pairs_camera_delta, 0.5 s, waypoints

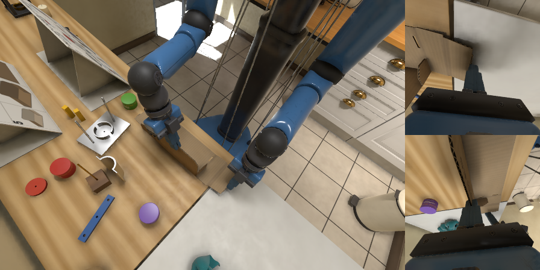R -85 28 574, 20 70 69, 65 -62 44, 2. L 98 166 620, -35 66 66, 75 62 -23, 0. Base. Camera 634, 13 -48 -87

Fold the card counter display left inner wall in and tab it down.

R: position x=+0 y=+2 z=+6 rotation rx=+0.3 ry=+0.1 rz=+0.3 grip=-2 | L: position x=-20 y=-52 z=-43 rotation rx=+0.2 ry=+0.0 rz=+0.3 | base forward=+0 left=+0 turn_left=+0.0
